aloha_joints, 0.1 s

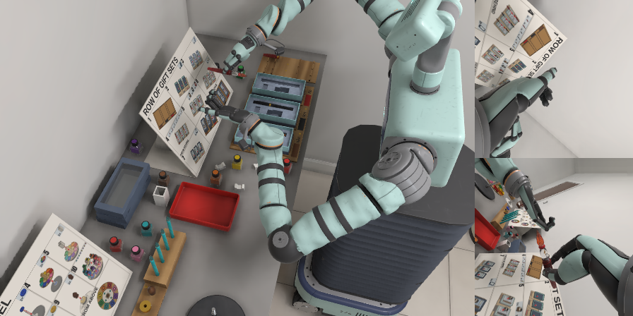R joints 109 70 -102 108 52 -1 33, 568 -77 289, 52 33 -79, 24 83 50, 2, tips 13 30 104, 14 52 105, 5 38 53. L joints 53 44 -52 117 -31 -58 -66, 558 77 350, 49 -16 86, -78 37 51, 0, tips 54 -80 67, 19 -54 80, 4 -56 85. Torso joints 238. Base. Camera 275 865 1142, 16 -59 -79, -96 -27 0
[0.922, 0.768, -0.910, 2.047, -0.541, -1.017, -1.157, 0.00, 0.054, -0.080, 0.067, 0.019, -0.054, 0.080, 0.004, -0.056, 0.085, 1.908, 1.224, -1.779, 1.892, 0.910, -0.019, 0.568, 0.03, 0.013, 0.030, 0.104, 0.014, 0.052, 0.105, 0.005, 0.038, 0.053, 0.238, 0.000, 0.000, 0.000]

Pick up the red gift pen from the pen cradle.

[0.957, 0.811, -0.920, 2.044, -0.501, -0.956, -1.169, 0.00, 0.054, -0.080, 0.067, 0.019, -0.054, 0.080, 0.004, -0.056, 0.085, 2.111, 1.146, -2.016, 1.837, 0.705, 0.245, 0.547, 0.00, 0.014, 0.041, 0.100, 0.014, 0.042, 0.101, 0.005, 0.038, 0.052, 0.237, 0.000, 0.000, 0.000]
